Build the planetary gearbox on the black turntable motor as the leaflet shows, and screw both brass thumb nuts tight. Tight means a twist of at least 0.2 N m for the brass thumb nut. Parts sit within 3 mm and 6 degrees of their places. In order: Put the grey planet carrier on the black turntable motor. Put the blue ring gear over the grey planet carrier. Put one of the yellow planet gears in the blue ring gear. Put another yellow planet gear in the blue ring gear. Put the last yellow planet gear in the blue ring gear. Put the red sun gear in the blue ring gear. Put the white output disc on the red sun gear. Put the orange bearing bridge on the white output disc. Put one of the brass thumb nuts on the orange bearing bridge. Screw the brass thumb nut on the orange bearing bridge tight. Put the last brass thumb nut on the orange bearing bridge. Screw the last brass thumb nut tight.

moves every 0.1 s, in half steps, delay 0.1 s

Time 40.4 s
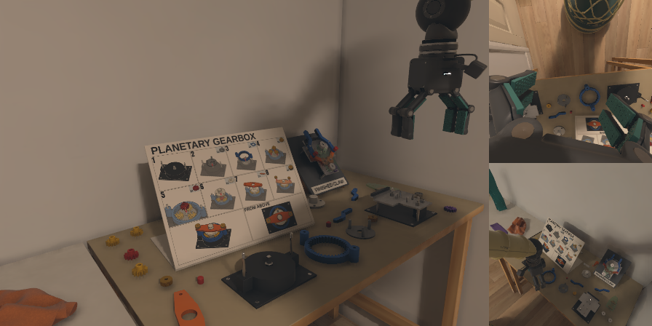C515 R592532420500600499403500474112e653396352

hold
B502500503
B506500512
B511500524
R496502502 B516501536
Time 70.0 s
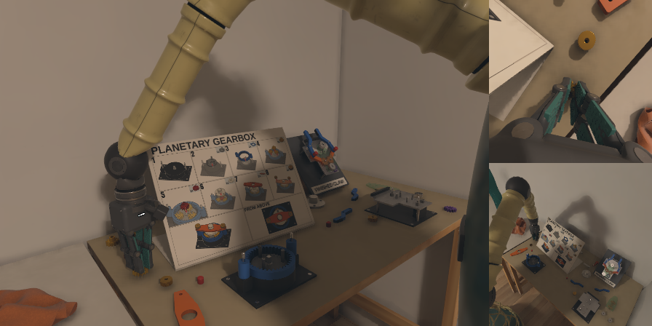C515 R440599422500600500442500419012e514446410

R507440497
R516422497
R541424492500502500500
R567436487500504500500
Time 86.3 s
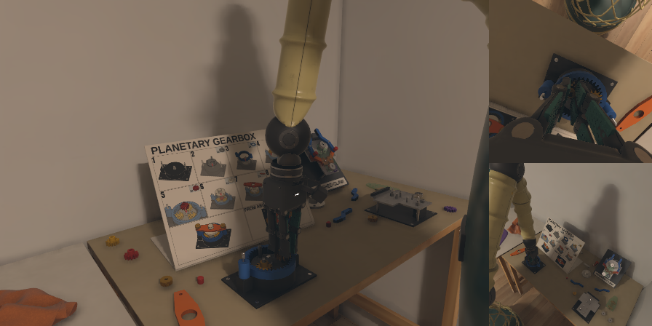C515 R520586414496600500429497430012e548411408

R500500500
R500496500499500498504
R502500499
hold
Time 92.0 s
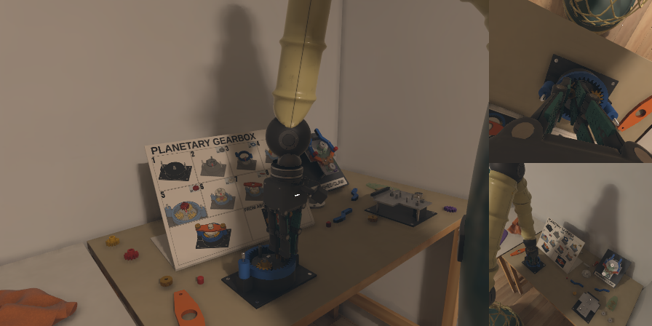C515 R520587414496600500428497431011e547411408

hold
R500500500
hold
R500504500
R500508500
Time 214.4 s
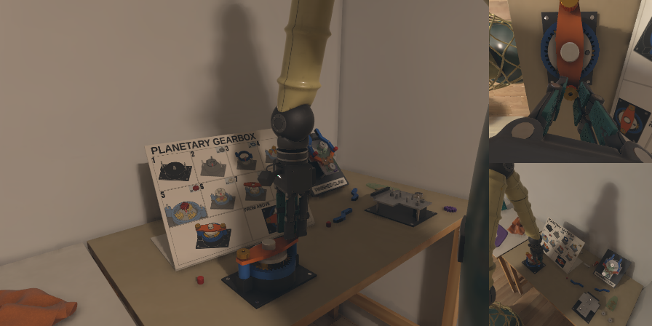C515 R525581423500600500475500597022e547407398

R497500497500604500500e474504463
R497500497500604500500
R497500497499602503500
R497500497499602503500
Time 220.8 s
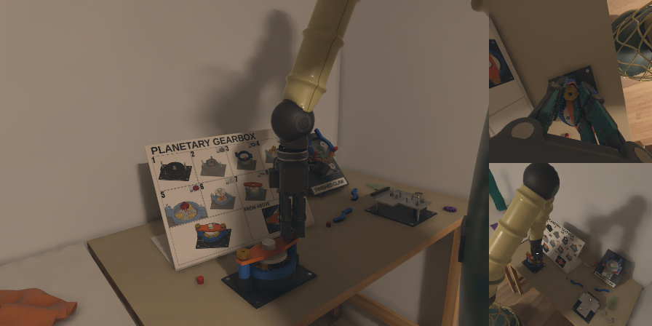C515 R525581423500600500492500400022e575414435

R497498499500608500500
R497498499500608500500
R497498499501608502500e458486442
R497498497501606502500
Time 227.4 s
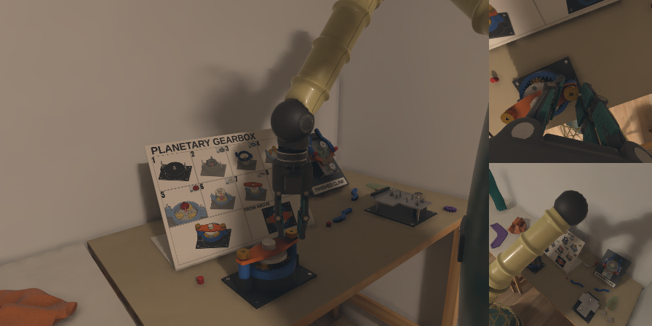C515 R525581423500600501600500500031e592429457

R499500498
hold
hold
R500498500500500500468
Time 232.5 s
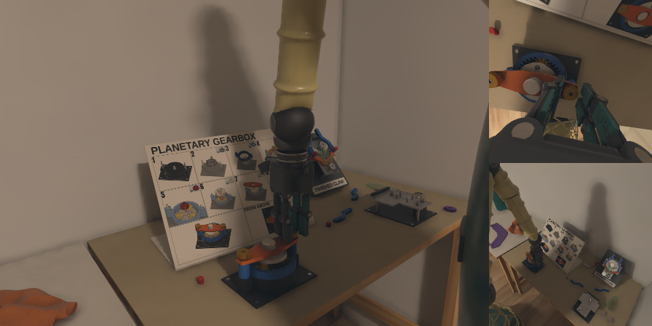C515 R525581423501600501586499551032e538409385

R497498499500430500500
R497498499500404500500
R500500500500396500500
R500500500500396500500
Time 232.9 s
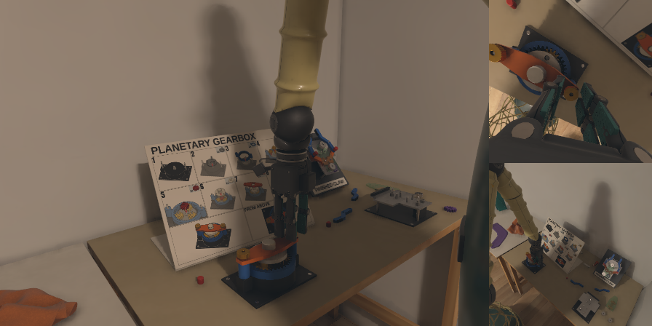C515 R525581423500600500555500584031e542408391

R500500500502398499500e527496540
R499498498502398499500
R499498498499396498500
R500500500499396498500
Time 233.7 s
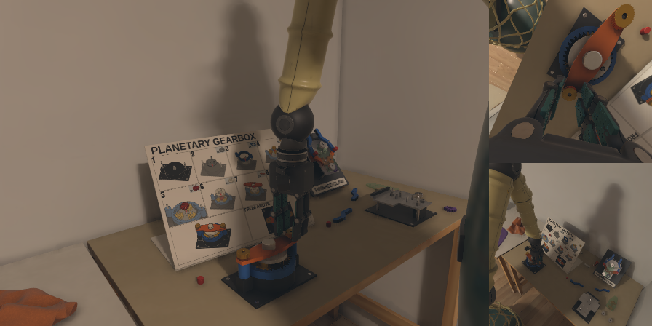C515 R525581422500600501414500551031e553407406

R500500500500398500500
R500500500500398500500e530504541
R502498499502398499500
R500498500502398499500e535508548
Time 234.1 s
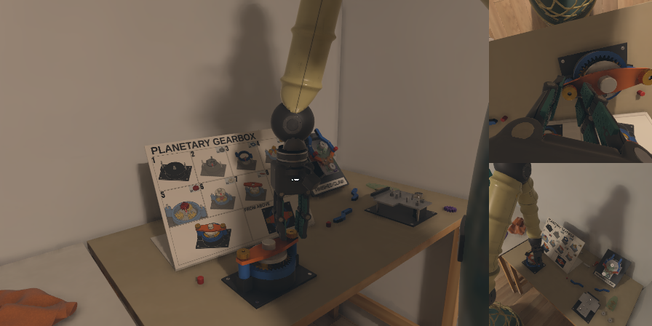C515 R525581423500600500403500475032e559408415

R500500500501398497500
R500500500499426498500
R499500498500468500500
hold
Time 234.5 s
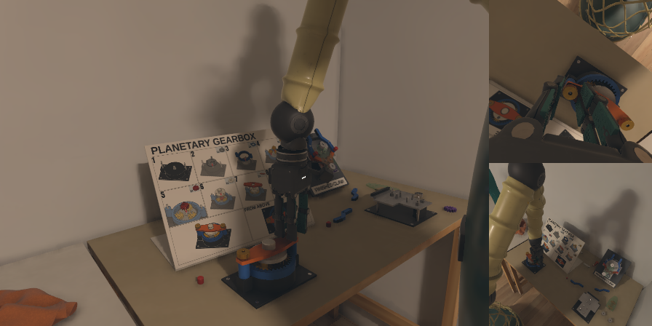C515 R525581423500600500445500416032e567410425

R499498498
hold
R501500502500500500500
R500500500500500500468
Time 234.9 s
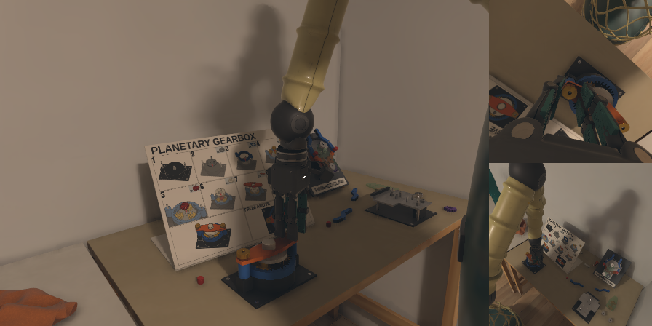C515 R525581423500600500446500416032e567410425

hold
hold
hold
R497500499500508500500
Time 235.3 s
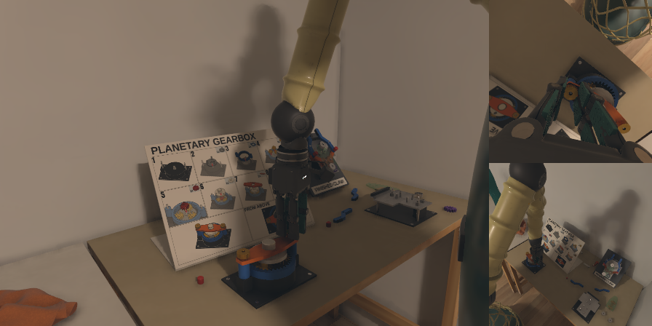C515 R525581423500600500446500416023e567410425

R497500499500542500500
R497500499501574502500
R497500499501588502500
R497500497499590503500e474494461
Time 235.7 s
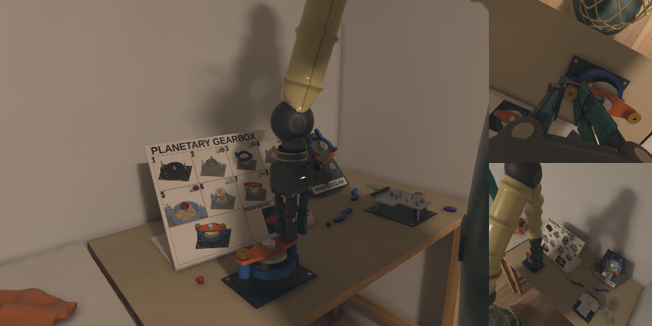C515 R525581423500600500418500443022e561408418

R497500497499590503500
R497500497501588502500
R497500497501590502500
R497500497499590503500
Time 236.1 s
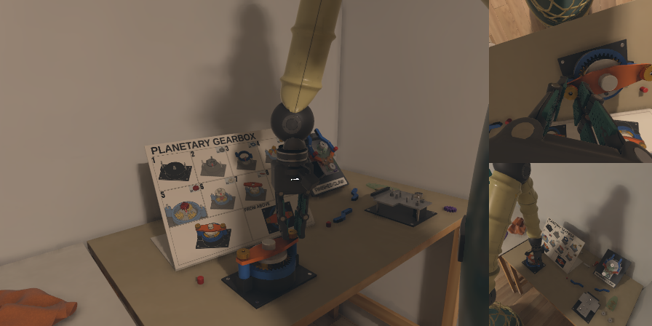C515 R525581423500600500400500498022e557407411

R497500497499590503500e486498478
R497500497501582502500
R497500497501556502500
R497500497501530502500
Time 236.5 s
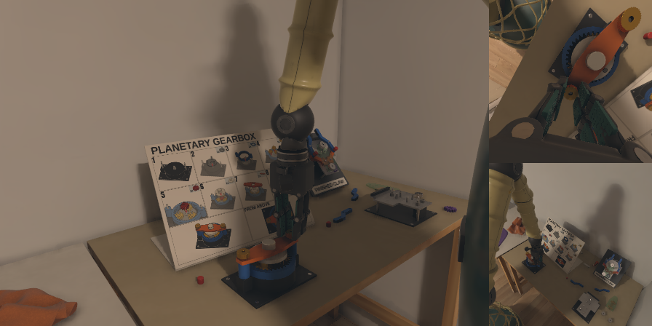C515 R525581423501600500420500560022e553407405

R497500497499518503500
R500500500500498500500
hold
hold
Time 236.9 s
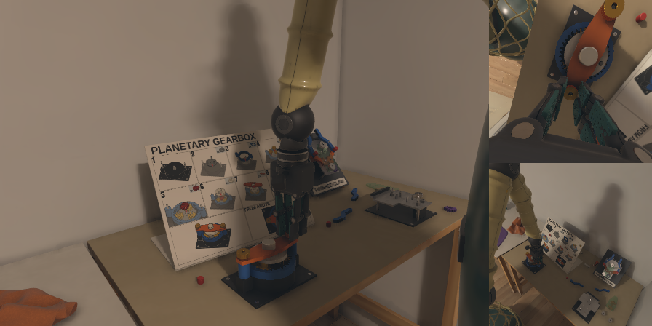C515 R525581423500600501428500569022e552407404

hold
hold
R500500500500514500500
R500500500500530500500
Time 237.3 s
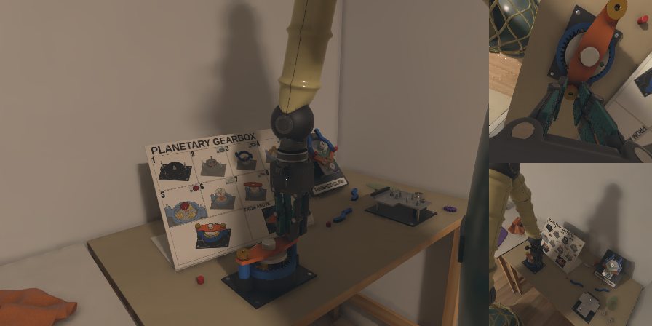C515 R525581423500600501428500569022e552407404

R500500500500536500500
R500500500500534500500
R500500500500532500500
R500500500500530500500
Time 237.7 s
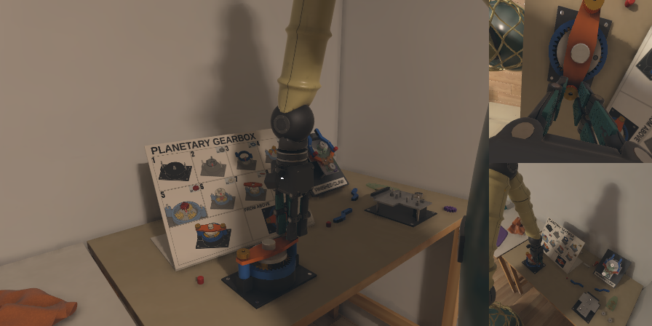C515 R525581423501600500447500585022e550407402

R500500500500526500500
R500500500502524499500
R500500500502516499500
hold
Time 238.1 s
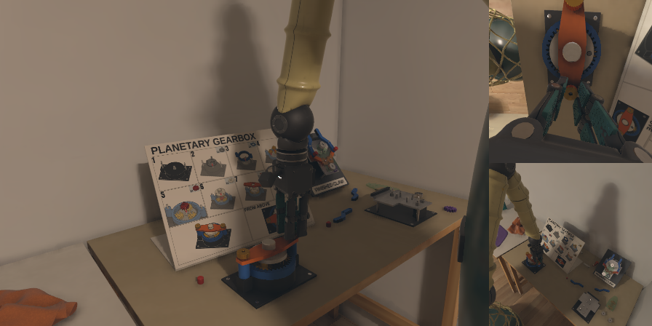C515 R525581423501600500462500593022e549407400

hold
R500500500501504502515
R500500500501502502510
R500500500500502500500
hold
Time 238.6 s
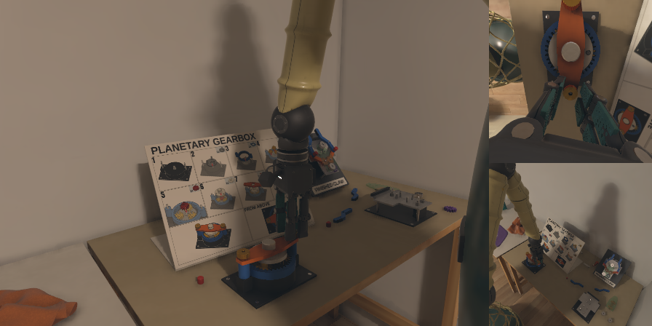C515 R525581423500600501463500593033e549407400

hold
hold
R500486500
R500470496498500501538
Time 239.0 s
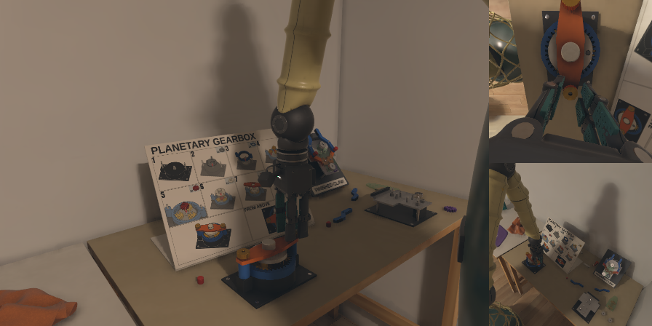C515 R525581423500600500464500593032e549407400

R503450479
R505436463e550454442
R506432451e554452429
R506438447e550458427
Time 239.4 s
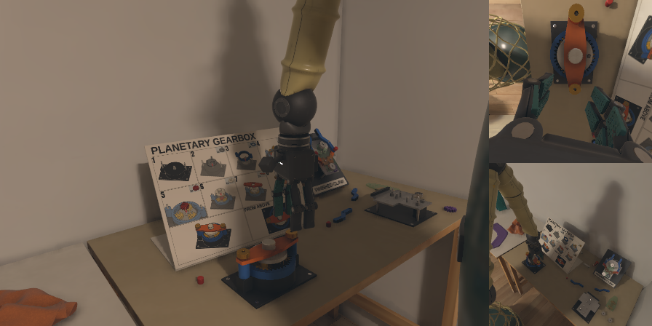C515 R526571419500600500464500593070e557400392

R504458461500500500500e537472446
R503476477e523484470
R499490489e511494491
R500498496
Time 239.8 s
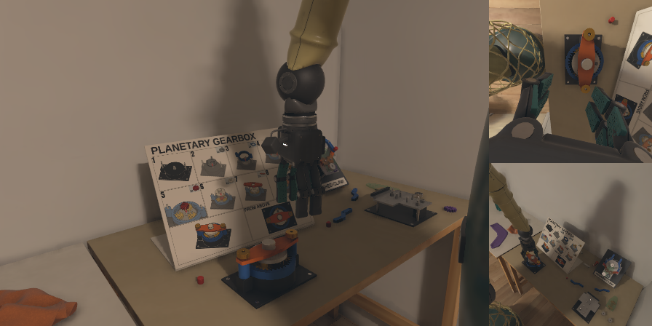C515 R527561410500600501464499593070e565393379

hold
hold
hold
hold
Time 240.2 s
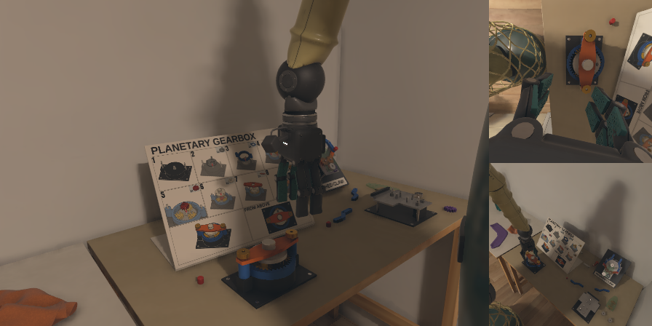C515 R527561410500600500464500593070e565393379

hold
hold
hold
hold
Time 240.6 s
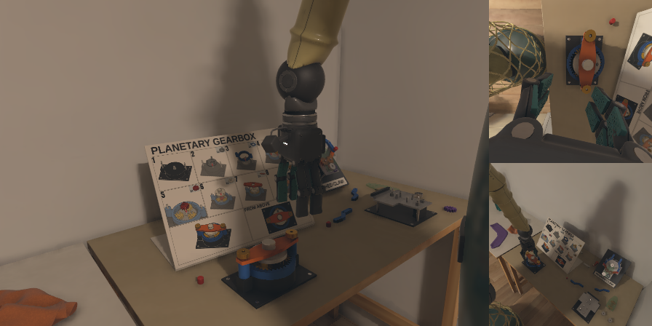C515 R527561410500600500464500593070e565393379

hold
hold
hold
hold
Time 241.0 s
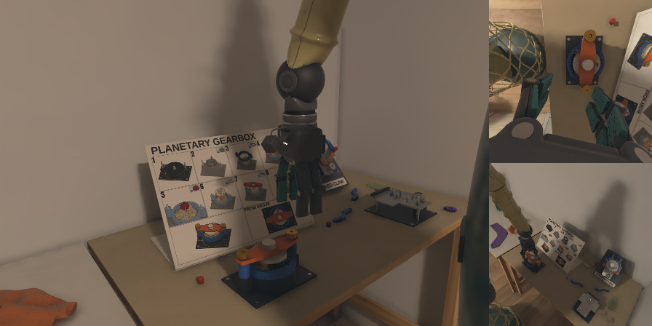C515 R527561410500600500464500593070e565393379

done
